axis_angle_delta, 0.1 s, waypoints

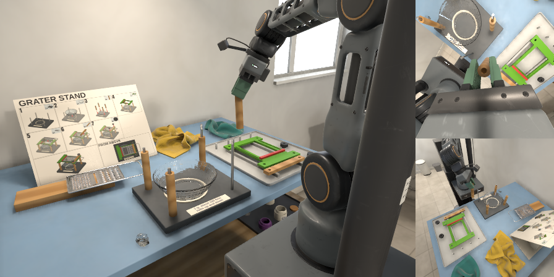R 411 -51 1145, 30 34 -89, 75 -66 0, 20. Base. Camera -163 477 1305, 76 -54 -36, -59 -81 -2

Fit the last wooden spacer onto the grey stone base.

position: -4.5 5.5 1.3; rotation: 0.19 -0.14 0.97 12.3; gripper: 0.0
base: 0.0 0.0 0.0
